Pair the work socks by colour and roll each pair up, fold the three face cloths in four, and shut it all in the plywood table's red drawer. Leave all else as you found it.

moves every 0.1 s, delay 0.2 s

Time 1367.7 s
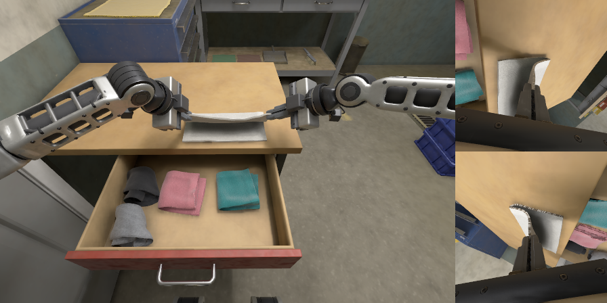C549 R528592360438564545502559419002e608533285 L472592359526578557498441581003e402560284 E500549

R500508494502500500500 L500508495
hold
L500500500
hold
hold
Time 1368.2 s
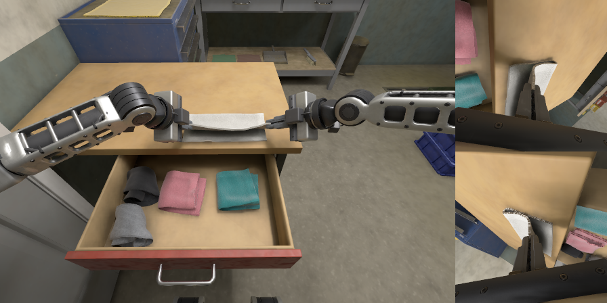C549 R528596357438562547502562421002e609534284 L473597356526576560498438579003e400563281 E500549

hold
R501507500502500500500e498499502 L499507499500498503500
R502515499503501499500e497499503 L499515497500495506500
R502516498503502498500e497501503 L500516497500495506500
R501512498502502498500 L499513498500497505500
R500506499 L499507499
hold
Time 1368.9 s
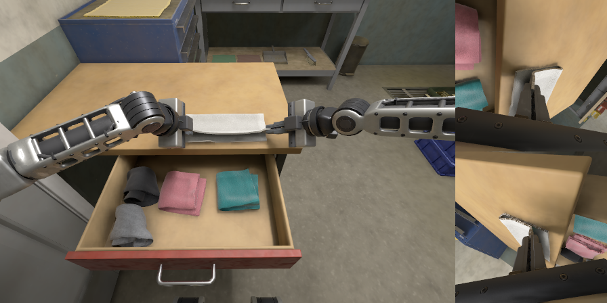C549 R529601356439562550502564423002e608534284 L472602355518577561498438579003e402565281 E500549

L500499500501499500500
hold
hold
R500498498501500500523 L499499498500500500523
R500496497500500500500 L499498497499500500500
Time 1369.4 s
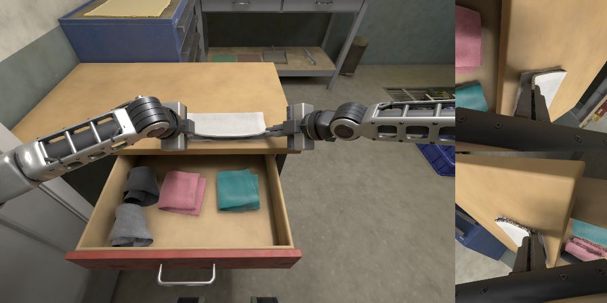C549 R529603356440562551502564423002e608535285 L472603355516577561498438578003e403566282 E500549

L499498498
R501498498 L499498499
R505497493499500500500 L497497494498500501500
R510494488498500500504 L494494488496500501504
R512493486498500500500 L493493485496500501500
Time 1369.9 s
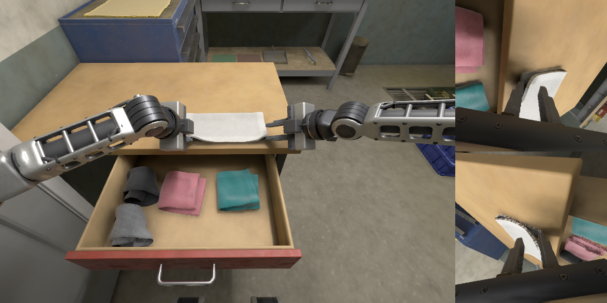C549 R529602355440562551502564423025e609535284 L472603354516578561498439579026e403566281 E500549

R510493487498500500504 L492493486495499501504
R506489492496500499500 L492491491493499501500
R503487496494501498503 L492487497491499501503
R501485499494502497500 L492486500491499502500
R501485499494502497504 L493486499491499502503
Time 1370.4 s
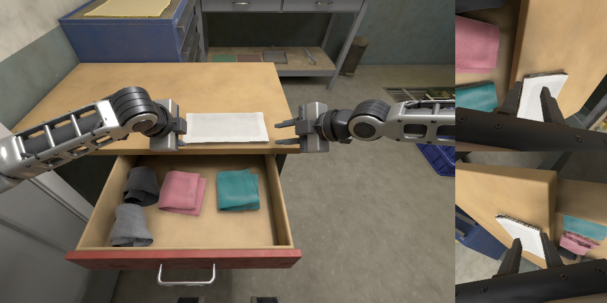C549 R534598349441565548502561421033e614531278 L468599347514583554498446584034e399563281 E500549

R500484499494501497500 L492486499490499502500
R500486499494501498500 L492486499491499502500
R500491500496501499500 L496492500
L499497500498500500500
L500500500499500500500
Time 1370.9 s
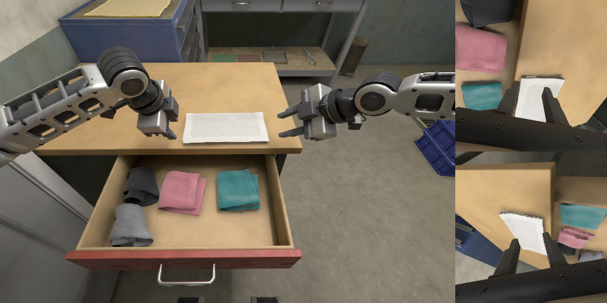C549 R534589348445572542502551414040e614526278 L464591347510592539498461592040e401557285 E500549

hold
hold
hold
R493499502498506500500e493490507 L494498505499505502503
R486497504497512500500e486485514 L488496510497509504504
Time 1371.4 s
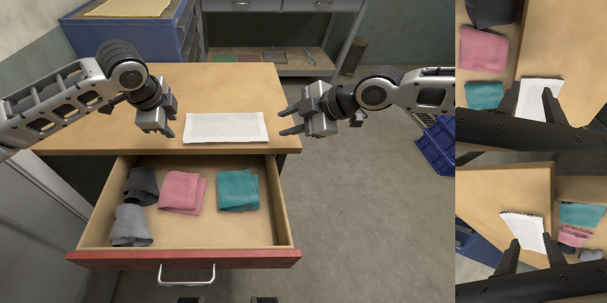C549 R534589348446573541502550414040e614525279 L464590347510592537498463593040e401556286 E500549

R482495505496514499500e484489516 L485495512495511505500
R483496505496515500503e485495515 L486495511495512506500
R483497505496515500500e484496515 L487496511496512506500
R483496504496515500500 L486496511496511505504
R483495504497515500500 L486496511496511505500
